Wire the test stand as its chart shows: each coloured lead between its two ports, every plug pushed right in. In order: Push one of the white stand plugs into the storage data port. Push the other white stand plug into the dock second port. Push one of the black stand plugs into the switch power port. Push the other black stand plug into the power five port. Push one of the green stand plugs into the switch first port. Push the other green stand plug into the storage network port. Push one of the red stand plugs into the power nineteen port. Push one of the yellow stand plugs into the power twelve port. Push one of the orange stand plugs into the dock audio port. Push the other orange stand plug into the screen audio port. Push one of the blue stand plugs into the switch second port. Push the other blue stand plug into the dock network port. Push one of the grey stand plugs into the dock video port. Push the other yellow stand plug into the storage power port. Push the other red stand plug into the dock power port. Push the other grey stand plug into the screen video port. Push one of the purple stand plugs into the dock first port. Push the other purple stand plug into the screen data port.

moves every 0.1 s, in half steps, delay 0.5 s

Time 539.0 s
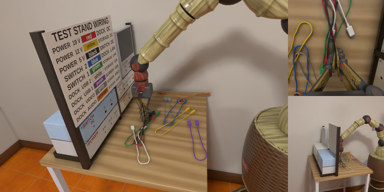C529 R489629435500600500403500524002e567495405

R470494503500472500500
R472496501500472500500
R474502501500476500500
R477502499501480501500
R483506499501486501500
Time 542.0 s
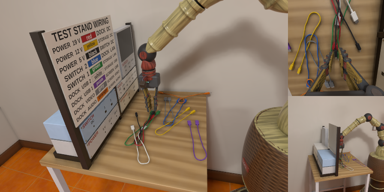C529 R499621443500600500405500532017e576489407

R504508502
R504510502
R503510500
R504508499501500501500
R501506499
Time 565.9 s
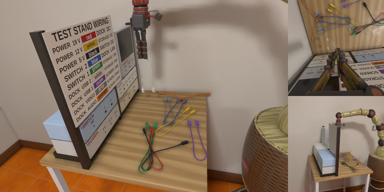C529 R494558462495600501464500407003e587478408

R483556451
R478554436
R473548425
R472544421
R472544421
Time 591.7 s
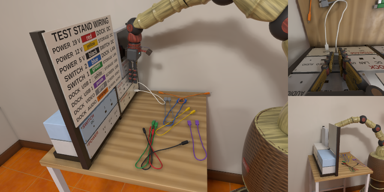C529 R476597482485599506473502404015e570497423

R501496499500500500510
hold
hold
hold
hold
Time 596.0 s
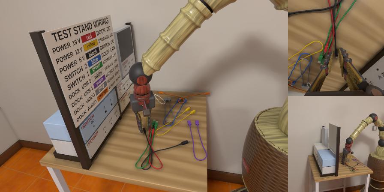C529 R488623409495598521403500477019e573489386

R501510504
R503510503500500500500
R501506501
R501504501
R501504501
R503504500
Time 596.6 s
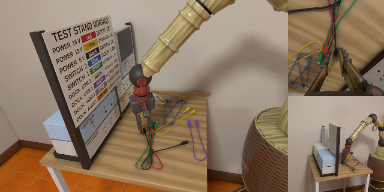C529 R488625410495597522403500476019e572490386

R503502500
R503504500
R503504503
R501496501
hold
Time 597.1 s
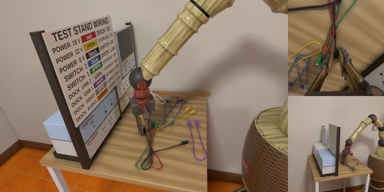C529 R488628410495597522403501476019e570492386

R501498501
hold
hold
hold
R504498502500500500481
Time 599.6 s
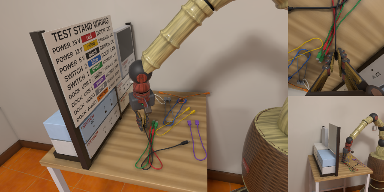C529 R486617408491597521408500461010e577486385

R445452442499444501500
R443460451499452501500
R445474469499466501500
R447488486499478501500
R459500499
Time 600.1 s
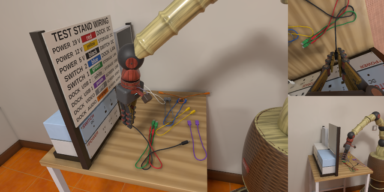C529 R472602391482597514443501418010e577483380

R470504505499496501500
R487500506
hold
R503496503
hold
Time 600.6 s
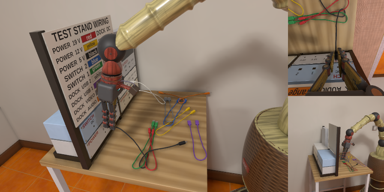C529 R459595382479598507471501404010e571486379

hold
hold
R501496501
R497496503
R494496505500500497500
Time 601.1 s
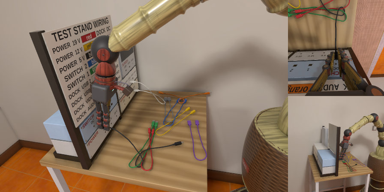C529 R455596383478597506473500404010e567488379

R493498507
R490496507
R491496505500498500500
R496496504
R496496504
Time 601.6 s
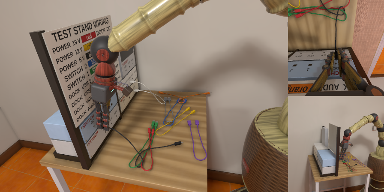C529 R454596383478597506473500404010e566489379

R494494503
R493494504
R494496505
R494496505
R490496504
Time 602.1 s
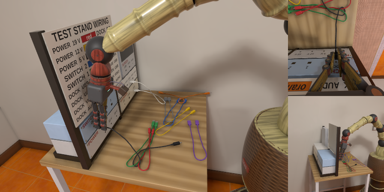C529 R451597384480598506474501403010e564491380

R487494504
R487494504
R486494505500500503500
R486494505
R483492505
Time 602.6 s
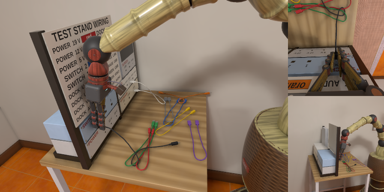C529 R450596385481598506474501403010e562493380

R481492506
R478492506
R481492506
R481492506
R478492506
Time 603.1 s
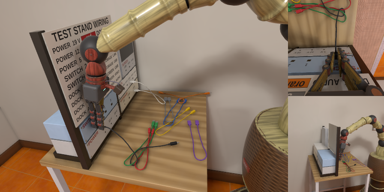C529 R449596385483598506473501404010e559494380

R476492506
R500498503500500500500
hold
hold
hold
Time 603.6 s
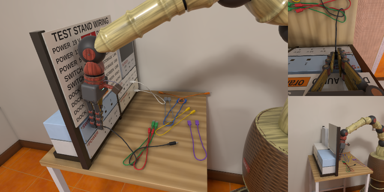C529 R448596385483598506473501404010e558496380

hold
hold
R500498503
R501498501
hold
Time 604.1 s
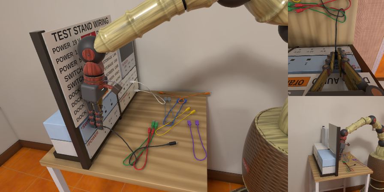C529 R448596385483598506473502404010e559495380

hold
R504496502
hold
hold
hold
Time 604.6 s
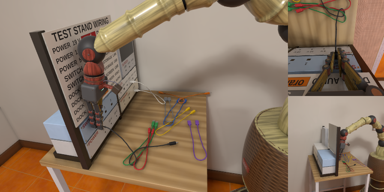C529 R448596385483598506473501404010e559495380

R504496502500500500510
hold
hold
hold
hold
hold
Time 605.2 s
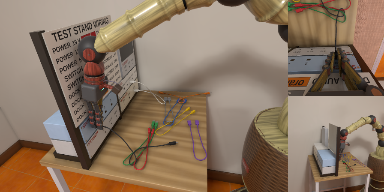C529 R448596385483598506473501404010e560494380

R501496501
R510484499500502500500
R523470498500508500500
R547470498499524501500
R571484498500544500500
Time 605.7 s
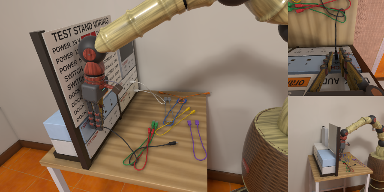C529 R448596385483598506473501404020e560494380

R586504501500562500500
R588518502500572500500
R585526505500578500500
R581526503500580497500
R578524503500582497500
R575524506501582499500
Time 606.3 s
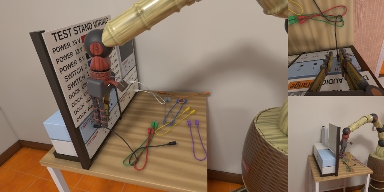C529 R459592384484598510452501412020e570486378

R573524507501582499500
R572522505501582499500
R573522504501582499500
R572522503501580499500
R573522504501580499500
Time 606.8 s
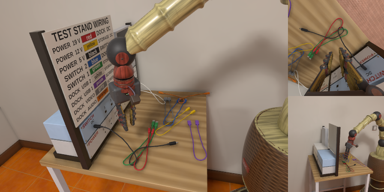C529 R479599385494598518407501464020e578483377

R576524507501582499500
R577524509501580499500
R580526509500578497500
R582528507500570497500
R576530507500562497500
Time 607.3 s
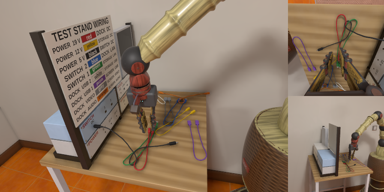C529 R498606385508598519406501535020e582481377

R565534507501546499500
R547538504500528500500
R530538503499512499500
R513532502500504500500
R504518502
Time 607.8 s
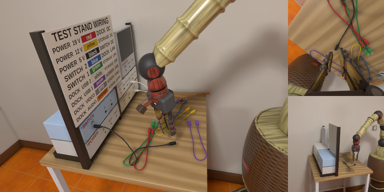C529 R518614387519598511450500586020e587480380

R503506500500500500500
hold
hold
R497478503500502500500
R490462504500508500500
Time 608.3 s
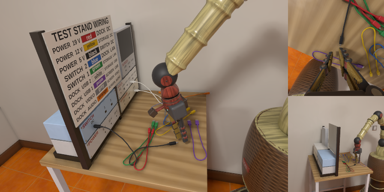C529 R527622387521597507467501594020e587481381

R466460507500514500500
R446476508500520500500
R440502508500520500500
R454524506500516500500
R479530503501510501500
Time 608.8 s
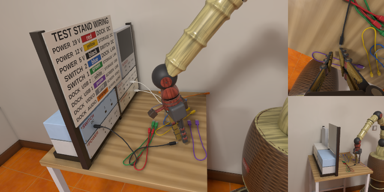C529 R526620387522597507469500595020e587481381

R497524503500506503500
R504512502
hold
hold
hold
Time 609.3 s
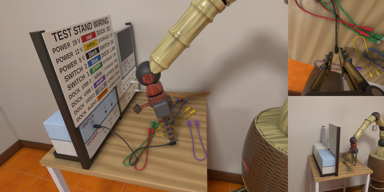C529 R514622389523597504483500599020e578486382

R501502501
R501506501
R501508501
R501508501
R501508501
R501508501
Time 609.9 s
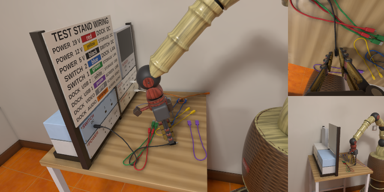C529 R514624389522597503484500599020e577486382

R501506501
R503506500
R503504500
R504504502
R503502503
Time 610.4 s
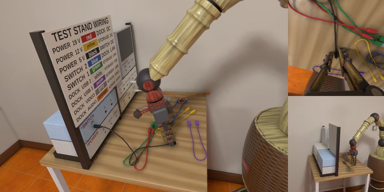C529 R514627389522597503484500599020e575488383

R501496501
hold
R501498501
hold
hold
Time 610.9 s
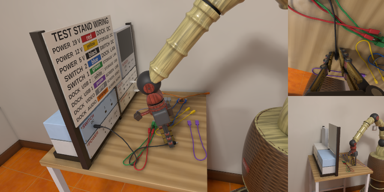C529 R514629389522598503484500599020e575489382

hold
R503498503500500500480
hold
hold
hold
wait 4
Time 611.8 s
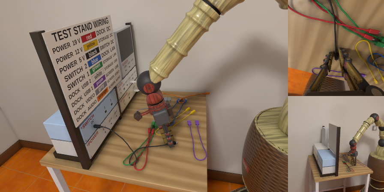C529 R514629389522598504484500599020e575489383

R501496501
hold
hold
R501488501
R501474501500496500500
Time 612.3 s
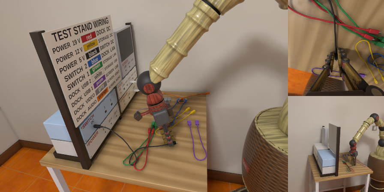C529 R514629389522597504484500599010e575489383

R500460500500484500500
R496456498500470500500
R484458501500456500500
R473462503501446499500
R463468504501440499500
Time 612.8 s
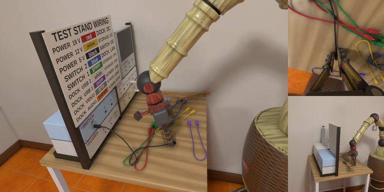C529 R514628389522597504484500599010e576488382

R459478505500436500500
R459486505500434500500
R460492506500436500500
R460492506499436501500
R463494506499436501500
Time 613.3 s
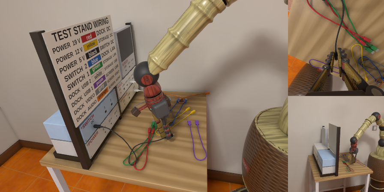C529 R509618389520597511451500587010e578485380

R464494505500436503500
R464496505501436501500
R463494506500436500500
R464496508500436500500
R464494508499436501500
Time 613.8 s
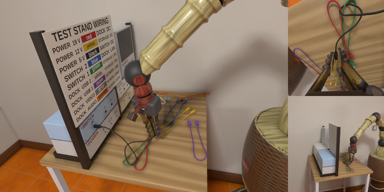C529 R498615390511597520411501545010e575486378

R464494508499436501500
R461492508500436503500
R461494508500436503500
R460494509500434500500
R458496510500434500500
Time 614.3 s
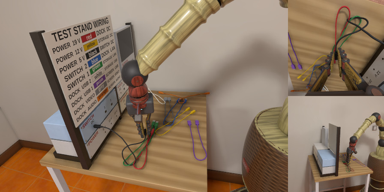C529 R488615391499597523401501489010e575486378

R456496510499436501500
R456498510499440501500
R457498512500444503500
R458500510501450501500
R461502511501460501500
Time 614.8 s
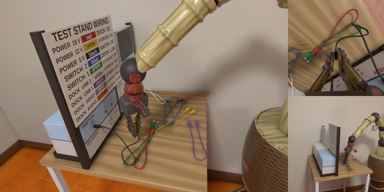C529 R477614393487598518423501436010e573487380

R462504512500472500500
R467506511499484501500
R474504510
R487504506
hold
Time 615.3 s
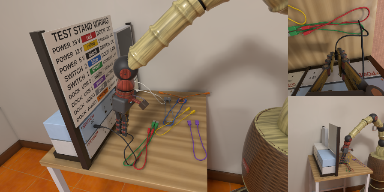C529 R465615395480598509463501407010e567491384

R501496501
hold
hold
R500498503
R496496504
